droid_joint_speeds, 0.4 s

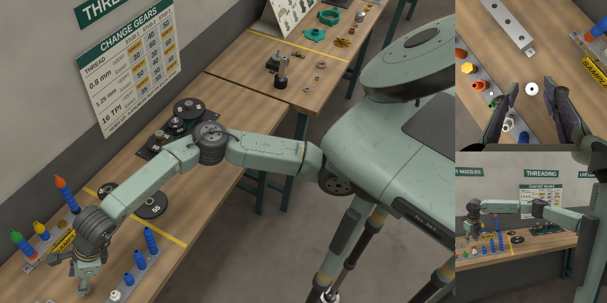R joints -33 98 -89 67 -96 75 35, 510 675 73, 16 37 -92, 92 -39 1, 47. Torso joints 618. Base. Camera -24 648 1015, 48 -44 -76, -68 -73 0

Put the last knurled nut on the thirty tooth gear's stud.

[0.01, -0.03, -0.02, 0.02, -0.03, -0.04, 0.01, 0.61, 0.000, 0.000, 0.000, 0.000]
